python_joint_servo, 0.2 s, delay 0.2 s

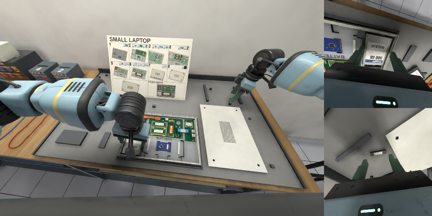R joints 113 47 -87 65 -87 81 -46, 631 -385 58, 7 13 -99, -89 46 0, 60. L joints 118 27 -100 121 84 -92 -93, 391 113 45, 2 19 -98, 13 97 19, 73. Torso joints 377. Base. Head -1 50. Camera 202 -1 475, 64 -1 -77, -2 -100 0
right.servo_j([1.974, 0.824, -1.521, 1.130, -1.517, 1.412, -0.799])
right.gripper.move(0.060)
left.servo_j([2.062, 0.478, -1.743, 2.110, 1.459, -1.612, -1.631])
left.gripper.move(0.073)
torso.move(0.377)
base.move(0.000, 0.000, 0.000)
head.move(-0.016, 0.872)

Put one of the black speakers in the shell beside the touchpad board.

left.servo_j([2.072, 0.473, -1.730, 2.111, 1.477, -1.622, -1.629])
head.move(-0.017, 0.872)
